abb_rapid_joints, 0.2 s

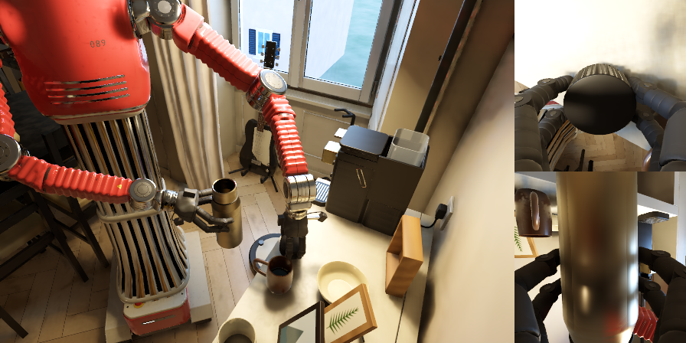R joints 49 -4 -99 67 -14 -2 -23, 405 323 146, 19 92 -34, -98 21 0, 72, tips 18 -45 146, 18 43 146, -18 42 146, -18 -44 146. L joints 37 50 -54 61 -114 68 -7, 481 502 28, 0 -1 -100, 98 -19 0, 55, tips 19 35 146, 18 -36 146, -18 -35 146, -18 35 146. Torso joints 588. Camera 1022 232 799, -75 22 -63, 27 96 1
T_ROB_R: MoveAbsJ [49.3,-3.8,-98.8,66.7,-13.8,-2.4,-22.9], vmax, fine, tool0;
T_ROB_R: g_MoveTo 72.0;
T_ROB_R: Set_thumb [18.4,-45.3,146.4];
T_ROB_R: Set_index [18.4,42.7,145.5];
T_ROB_R: Set_middle [-18.4,42.1,146.4];
T_ROB_R: Set_ring [-18.4,-43.9,146.1];
T_ROB_L: MoveAbsJ [36.8,50.5,-53.5,61.1,-113.7,67.8,-6.7], vmax, fine, tool0;
T_ROB_L: g_MoveTo 54.9;
T_ROB_L: Set_thumb [18.8,35.0,145.9];
T_ROB_L: Set_index [18.4,-35.9,146.1];
T_ROB_L: Set_middle [-18.4,-35.4,146.1];
T_ROB_L: Set_ring [-18.4,34.8,146.1];
Set_torso [588.1];

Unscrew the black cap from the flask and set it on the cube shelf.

T_ROB_R: MoveAbsJ [49.3,-3.7,-98.8,66.9,-13.8,-2.4,-22.9], vmax, fine, tool0;
T_ROB_R: g_MoveTo 57.0;
T_ROB_R: Set_thumb [18.4,-13.0,139.6];
T_ROB_R: Set_index [18.4,-2.6,131.8];
T_ROB_R: Set_middle [-18.4,-2.1,133.1];
T_ROB_R: Set_ring [-18.4,3.3,131.5];
T_ROB_L: MoveAbsJ [36.5,49.6,-53.7,59.7,-114.0,66.7,-7.1], vmax, fine, tool0;
T_ROB_L: g_MoveTo 41.1;
T_ROB_L: Set_thumb [18.8,29.0,144.9];
T_ROB_L: Set_index [18.4,-25.9,145.1];
T_ROB_L: Set_middle [-18.4,-25.4,145.1];
T_ROB_L: Set_ring [-18.4,24.8,145.1];
